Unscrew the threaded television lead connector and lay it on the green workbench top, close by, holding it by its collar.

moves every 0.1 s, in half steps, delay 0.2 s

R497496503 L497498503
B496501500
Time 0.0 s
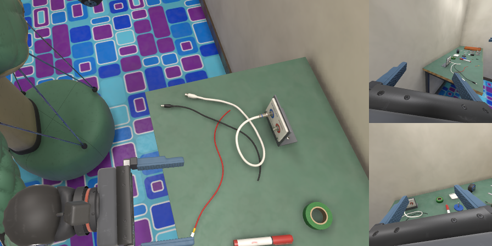C566 R502613269599507512512495401110e385717263 L494619440577507437437523425110e398725503

B486504500
L494494499 B473507500
B460510500
B450513500
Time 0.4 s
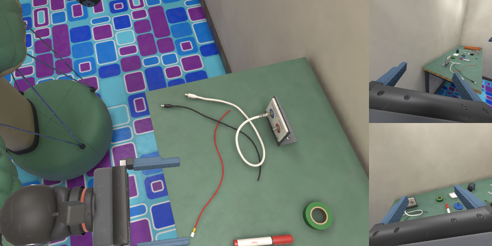C566 R499613269599508512512495401110e382717263 L491620440577508437437522425110e395725504

B442515500
B440515500
B441515500
B447514500
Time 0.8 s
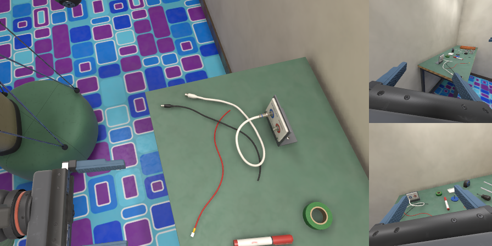C566 R475613268599507512512495401110e361717262 L467619439577507437437523425110e375725502

B453512500
B466508500
B478505500
hold
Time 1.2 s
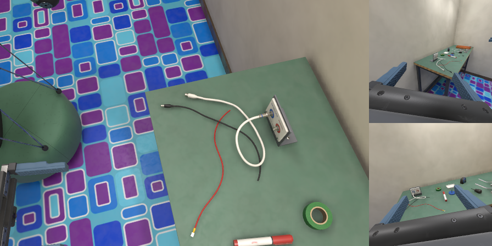C566 R453613266599507512512495401110e339717261 L445619438577507437437523425110e352725501

hold
hold
L491494502
hold
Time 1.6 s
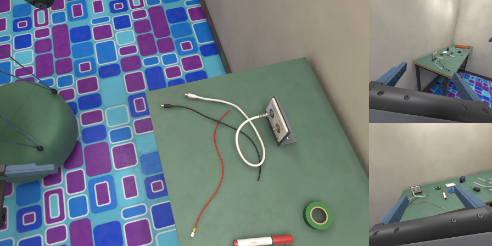C566 R451613266599508512512495401110e333717260 L443620437577508437437522425110e346725500

hold
hold
hold
hold
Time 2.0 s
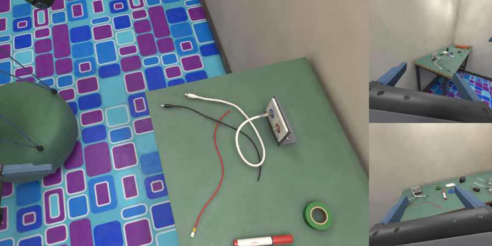C566 R450613266599507512512495401110e333717260 L442619437577507437437523425110e346725500

R501496504
R506496511502498499500
R516496516503494500500
R526496522504492502500
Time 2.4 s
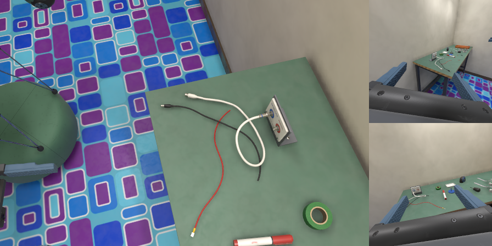C566 R451613266599507512513495401110e333717260 L442619437577507437437522425110e346725500

R534494532506490501500
R540494539507488502500
R550494547507486502500e547488497
R556494555507484502500e554488499
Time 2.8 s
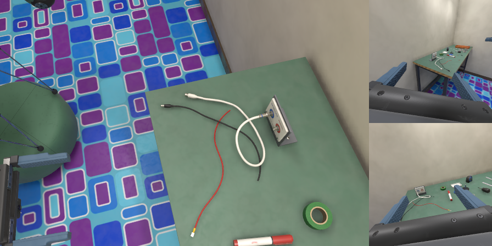C566 R457613272598507519519499402110e337716259 L442619437577507437437522425110e346725500

R560496562508482504500e556484498
R566494570509482505500e560478494
R567494574508482506500e563474495
R570496582509480508500e565470493
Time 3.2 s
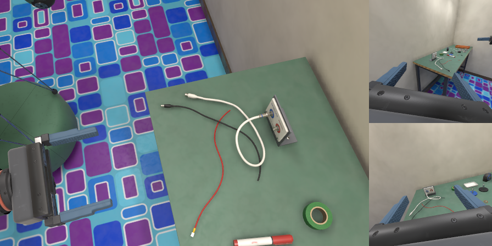C566 R470613284595509531530505405110e348713259 L442619437577507437437522425110e346725500

R569496586508478509500
R571500592508478509500
R571502595506480511500
R569506596506480513500e568454491
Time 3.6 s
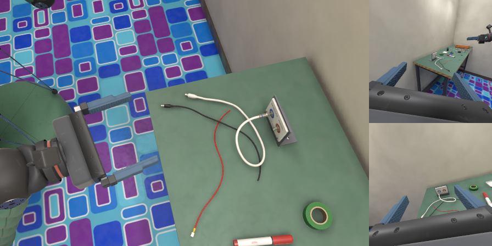C566 R485613301589512545543513411110e361706257 L442619437577507437437522425110e346725500

R566508596504482515500e567446486
R561512590503484516500e562446487
R560516588503484516500e562442490
R559522584501486517500e558440491
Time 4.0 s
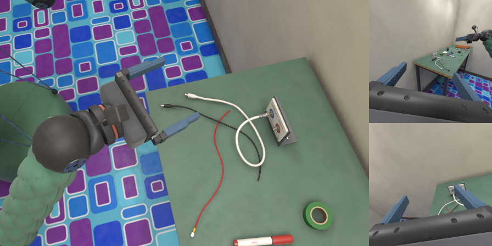C566 R500615321580519557553521418110e376697256 L442619437577507437437522425110e346725500

R557528575501490520500e554438489
R552532563500492518500e548438489
R551536552498494520500e545438489
R549540540497496521500e542436488
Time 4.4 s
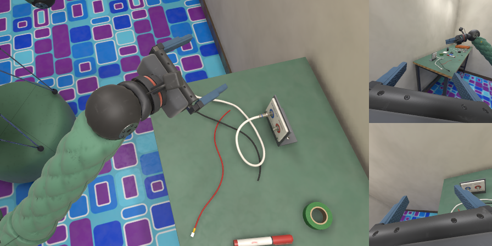C566 R513621338571529564557530423110e388684253 L442619437577507437437522425110e346725500

R546542530497500518500e535438489
R542546517497502518500e529440489
R539546504497504518500e525444490
R538548492497506518500e522446489
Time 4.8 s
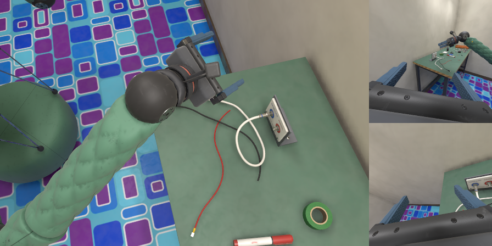C566 R524630347565540564553536424110e395670250 L442619437577507437437522425110e346725500

R536548483496508517500e518450490
R532544476496510517500e515452490
R529542469494510515500e514454491
R526540460496510514500e509460492
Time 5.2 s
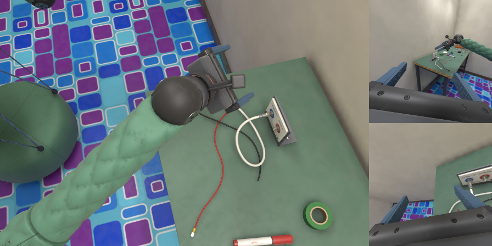C566 R532642344562550560545540420110e399658246 L442619437577507437437522425110e346725500

R522536458497510513500e509466495
R520532455496512511500e505470493
R517530458496510508500e503476495
R514524460496510508500e506478498
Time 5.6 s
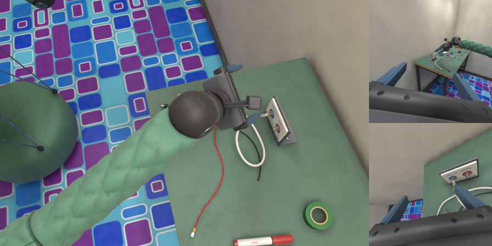C566 R539651336561558554534542416110e400647243 L442619437577507437437522425110e346725500

R511520463498508507500e504484499
R507516468498508507500e503492500
R504512473498506504500e504494502
R503508482500504503500e505496503
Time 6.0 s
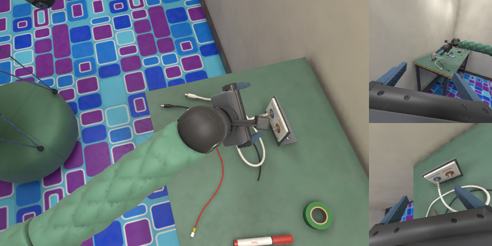C566 R542657328561562549526542413110e399641240 L442619437577507437437522425110e346725501

R501502489
R499498496498502501500
hold
hold
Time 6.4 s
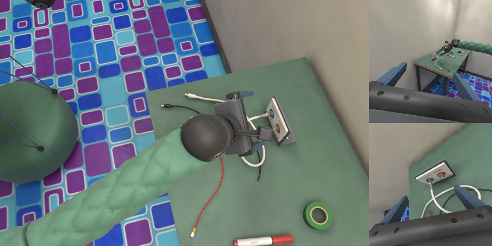C566 R543659324561564547523543413110e398639239 L442619437577507437437522425110e346725501

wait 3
R496494501
R494492502
hold
R496494501
hold
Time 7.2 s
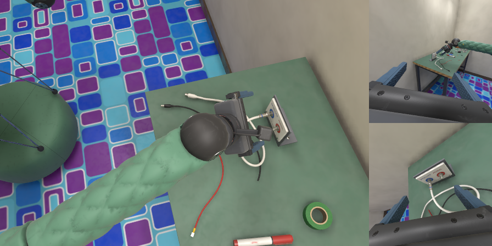C566 R543659324561564546522542412110e398639239 L442619437577507437437522425110e346725501

hold
R501500504503500500460
R506504508503500500460
R512510511506500501460
R516512513506502501460
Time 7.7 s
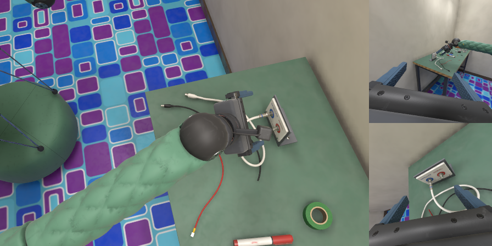C566 R543659324561564547522543412110e398639239 L442619437577507437437522425110e346725501

R516514513506502501460
R516512513506500501460
R516512513507500502476
R516512513507502502500
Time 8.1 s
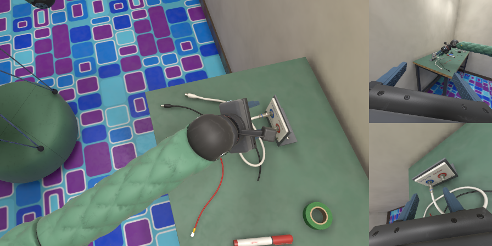C566 R546662326561563549521546414048e401642242 L442619437577507437437522425110e346725501

R516512513
R516512513502500499500
R514510514
R510506510
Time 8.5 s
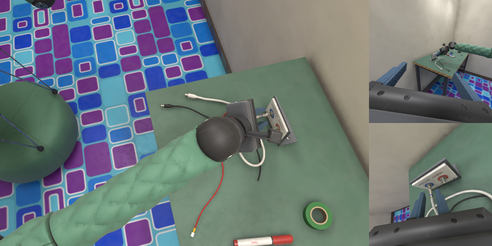C566 R550666329560561551520550416024e404645245 L442619437577507437437522425110e346725501

R505502506
R502498506
hold
hold
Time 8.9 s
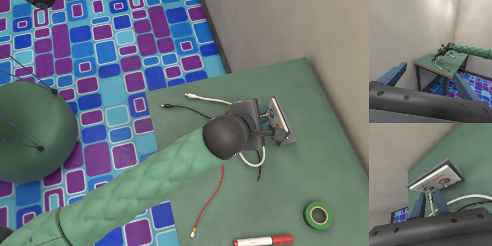C566 R553668331560561552521550416024e406647248 L442619437577507437437522425110e346725501

hold
R497496503500500500484
hold
hold
hold
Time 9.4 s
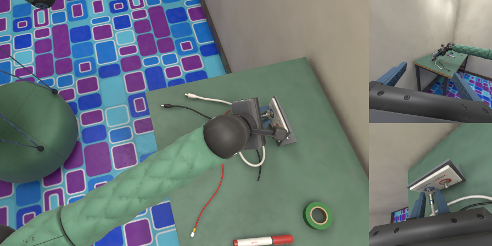C566 R553668331560561552521550416024e406647248 L442619437577507437437522425110e346725501

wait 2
R498494501493500498500
R498494501481500495500
R498496501467500491500
R498496501451500488500
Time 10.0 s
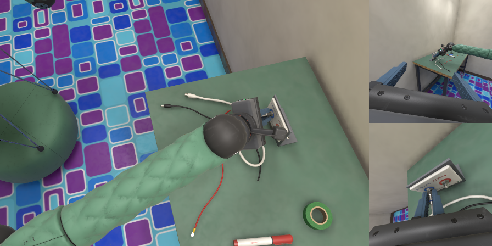C566 R553668331560562550521549415011e406647248 L442619437577507437437522425110e346725501

R498496501442500486500
R498496501442500486500
R498496501442498486500
R497496500440498487500
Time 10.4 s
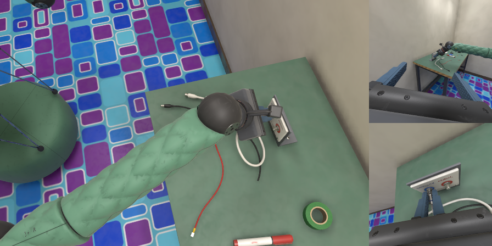C566 R553668331566570528523518404011e409644250 L442619437577507437437522425110e346725501

R497494500440498487500
R496494501440498487500
R494494499440498487500 L496496501
R494494499440498487500e525500526
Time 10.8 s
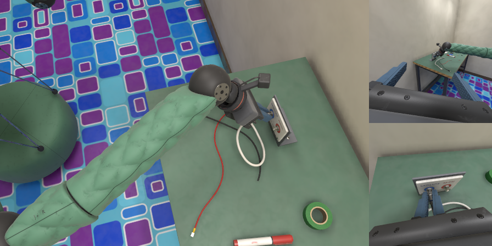C566 R553668330573568497522473406011e414642254 L442619437577507437437522425110e346725500

R493494501447498489500
R493494501460498492500
R493494501474498493500
hold
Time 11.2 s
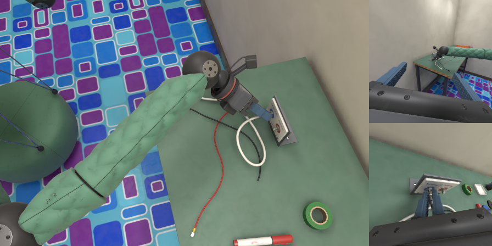C566 R553668330580553471517435426011e418642258 L442619437577507437437522425110e346725500

hold
hold
R496494501501500502509
R498496504505500503500
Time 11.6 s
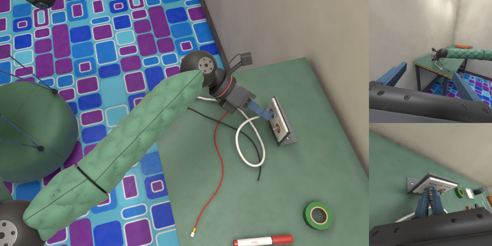C566 R553668329582547466516426435011e418642259 L442619437577507437437522425110e346725500

R498496504517502504500
R498498501532502507500
R500500500551500512500
R498498501567498515500
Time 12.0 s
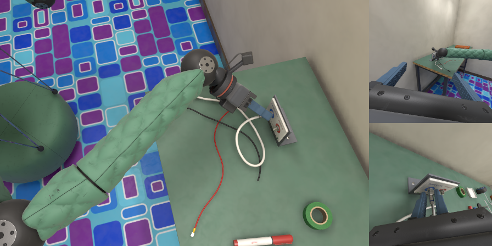C566 R553668330581550469517430431020e418642259 L442619437577507437437522425110e346725500

R497496503572500515500
R497496505574500517500
R497498505574498517500e480508483
R495496504574498517500
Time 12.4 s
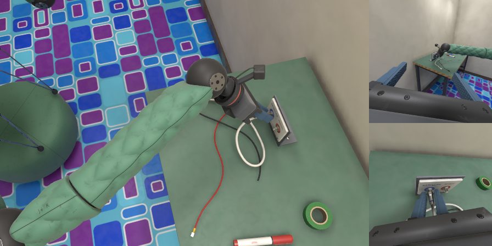C566 R553668330574567495522469408020e414643254 L442619437577507437437523425110e346725500

R497494505574500517500
R498494504574500517500
R498494504575498516500
R495494504575498516500
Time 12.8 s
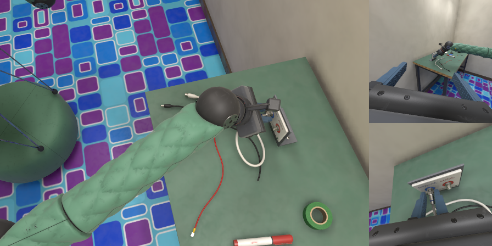C566 R553669331565569532523522405020e409644250 L442619437577507437437522425110e346725501

R495494504574500517500
R497494503572500515500
R500494503559500511500
R497496503543500508488
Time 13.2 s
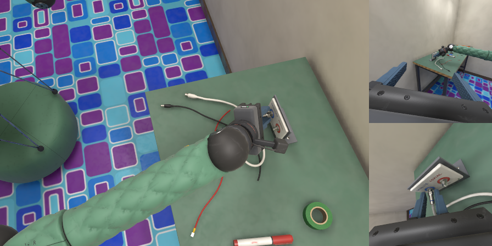C566 R553668332556550565516571431020e405652249 L442619437577507437437522425110e346725501

R497494503525500505500
R497496503510500502500
R497496503489500496500
R498496501470500491500
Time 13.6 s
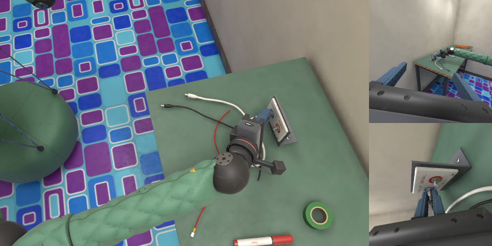C566 R553668332554530579510591459011e403661251 L442619437577507437437522425110e346725501

R498498501449500488500
R497498500432500484500
R497498500425498482500
R497498500426498483500
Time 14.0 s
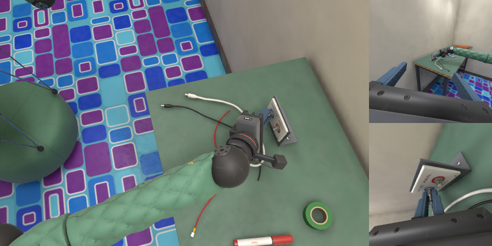C566 R553668332555543572514580442011e404655249 L442619437577507437437523425110e346725501

R498498501426498483500
R498496501426498483500
R497496500426498483500
R497496500426496483500
